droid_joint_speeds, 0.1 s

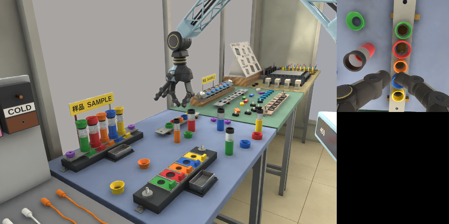R joints 43 38 13 93 -10 50 -5, 653 -403 122, 0 0 -100, 93 -37 0, 7, tips 0 -16 176, 30 124 157, 0 14 178, -30 125 157. Torso joints 505. Base. Camera 428 648 426, 25 -92 -31, -97 -25 -4

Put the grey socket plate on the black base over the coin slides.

[0.05, 0.27, -0.05, -0.19, -0.02, -0.09, -0.10, 0.82, 0.000, -0.038, 0.000, 0.000, 0.000, 0.000, 0.000, 0.034, 0.000, 0.000, 0.000, 0.000, 0.001, 0.000, 0.000, 0.00]
